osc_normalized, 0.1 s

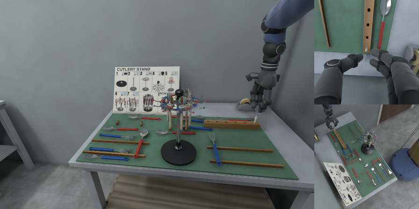R 823 -680 134, 0 -1 -100, 100 0 0, 17, tips 0 -21 177, 15 19 178, -15 19 179. Base. Camera 76 -320 504, 88 16 -44, 15 -99 -5

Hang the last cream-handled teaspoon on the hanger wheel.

[0.000, 0.000, 0.000, 0.000, 0.000, 0.000, 0.90, 0.000, 0.006, 0.000, 0.000, -0.006, 0.000, 0.000, -0.006, 0.000, 0.000, 0.000, 0.000]
